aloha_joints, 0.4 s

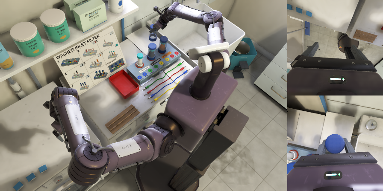R joints 92 62 -118 57 -37 16 91, 636 -547 156, 50 4 -87, 9 -100 1, 54. L joints -23 127 21 109 -72 30 129, 437 366 327, 0 0 -100, 0 -100 0, 110. Torso joints 852. Base. Camera -34 510 1320, 28 -43 -86, -79 -61 5
[-0.394, 2.224, 0.371, 1.909, -1.250, 0.520, 2.247, 1.00, 1.608, 1.082, -2.060, 1.000, -0.640, 0.280, 1.586, 0.49, 0.852, 0.000, 0.000, 0.000]

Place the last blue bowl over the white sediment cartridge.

[-0.395, 2.224, 0.371, 1.909, -1.249, 0.520, 2.247, 1.00, 1.727, 1.107, -2.062, 1.136, -0.743, 0.358, 1.365, 0.36, 0.852, 0.000, 0.000, 0.000]
